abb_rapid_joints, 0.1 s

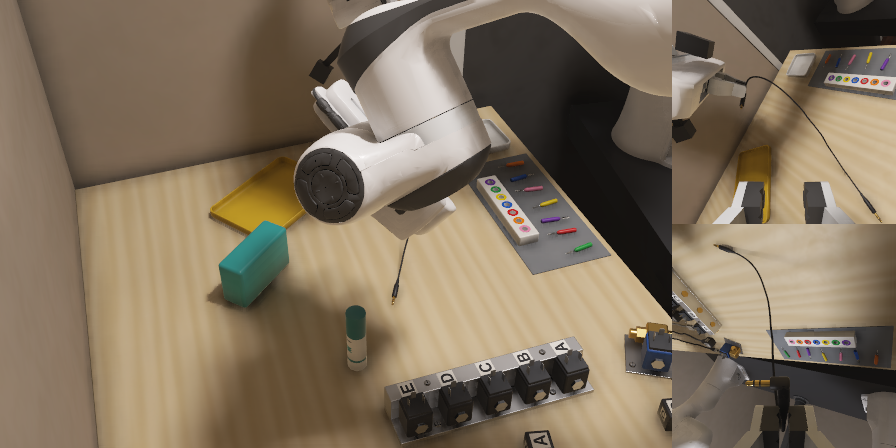R joints -100 -48 92 114 65 102 -17, 554 -203 217, -33 43 -84, -25 -90 -36, 5. L joints 10 27 13 100 60 74 17, 594 -20 244, -38 -80 -46, -55 59 -58, 24. Camera 755 784 818, -8 -76 -64, -99 13 -4
T_ROB_R: MoveAbsJ [-100.5,-48.2,92.5,114.2,64.9,102.4,-17.3], vmax, fine, tool0;
T_ROB_R: g_MoveTo 5.5;
T_ROB_L: MoveAbsJ [9.7,26.9,13.2,99.8,60.2,74.2,16.6], vmax, fine, tool0;
T_ROB_L: g_MoveTo 24.3;

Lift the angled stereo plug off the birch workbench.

T_ROB_R: MoveAbsJ [-100.3,-46.6,93.2,114.3,63.7,101.0,-33.3], vmax, fine, tool0;
T_ROB_R: g_MoveTo 0.0;
T_ROB_L: MoveAbsJ [9.6,31.0,14.6,95.5,60.8,77.3,13.4], vmax, fine, tool0;
